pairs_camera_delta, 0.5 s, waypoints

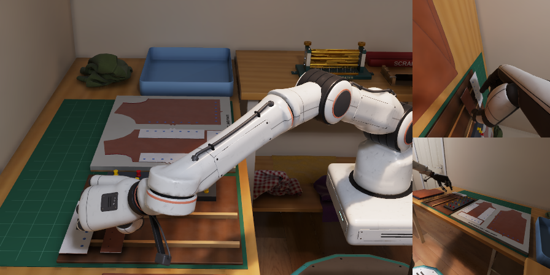R -200 189 1183, -3 32 95, -100 -2 -3, 34, tips 21 28 176, 21 105 178, 9 62 105, -14 57 93, -31 56 84. Base. Camera 785, 1 -89 -46

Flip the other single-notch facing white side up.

position x=-5 y=+25 z=+0 rotation rx=-0.4 ry=-0.2 rz=+0.4 grip=+1 thumb thumb_x=+0 thumb_y=+0 thumb_z=+0 index index_x=+0 index_y=+1 index_z=+0 middle middle_x=+0 middle_y=+0 middle_z=+0 ring ring_x=+0 ring_y=+0 ring_z=-1 little little_x=+0 little_y=+0 little_z=+0 | base forward=+0 left=+0 turn_left=+0.0
